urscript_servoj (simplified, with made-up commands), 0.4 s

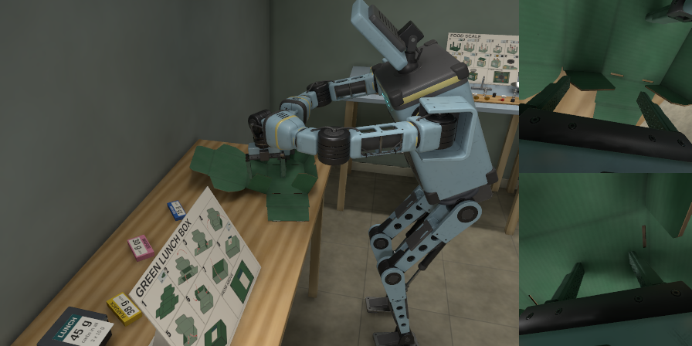R joints 100 16 -85 82 74 -88 64, 531 -49 15, 1 0 -100, 2 -100 0, 74. L joints 113 18 -90 67 91 -91 -40, 591 115 90, -8 0 -100, -100 -2 8, 110. Torso joints 415. Base. Camera 550 1523 904, 4 -87 -50, -100 -4 -2
right: servoj([1.7369, 0.2815, -1.4786, 1.4307, 1.2950, -1.5415, 1.1248])
right: rq_move(83)
left: servoj([1.9656, 0.3152, -1.5743, 1.1678, 1.5945, -1.5881, -0.6964])
left: rq_move(0)
set_torso([0.415])
set_base([0.000, 0.000, 0.0000])

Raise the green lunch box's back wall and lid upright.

right: servoj([1.7164, 0.2761, -1.4918, 1.4112, 1.2808, -1.5157, 1.1154])
left: servoj([1.9738, 0.3690, -1.5440, 1.3069, 1.6531, -1.6614, -0.6052])
set_torso([0.414])
